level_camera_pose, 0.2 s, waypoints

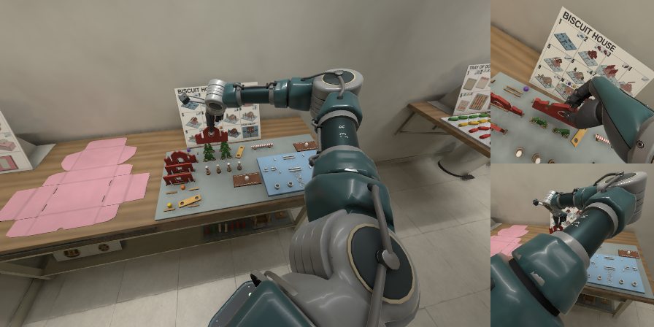R -149 433 583, -16 99 -3, -18 0 98, 3, tips 15 36 125, 24 54 126, 6 54 126, -10 42 59, -22 41 53. Base. Head -43 49. Camera 629, 0 75 66, 100 0 0
R463608396484599497482500598003t500500500i500500500m500500500r500500500l500500500 B500500500 E500500

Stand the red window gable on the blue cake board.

R502608394487599498482500598000t501509498i499495498m500495498r500500501
